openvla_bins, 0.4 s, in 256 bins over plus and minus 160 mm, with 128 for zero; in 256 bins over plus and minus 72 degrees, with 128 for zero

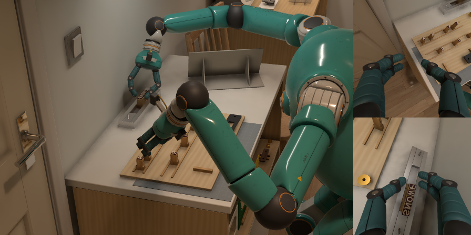R -119 -81 1942, -21 97 -10, -97 -22 -10, 25, tips 0 -21 145, 12 20 146, -12 21 147. L -55 67 1444, -38 47 79, 75 -35 57, 38, tips 0 28 145, 12 -27 146, -12 -27 146. Base. Camera 943, -4 -87 -49

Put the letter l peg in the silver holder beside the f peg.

154 147 73 123 128 128 50 128 128 128 128 128 128 128 128 128 128 128 128 128 128 128 77 128 128 128 128 128 128 128 128 128 128 128 128
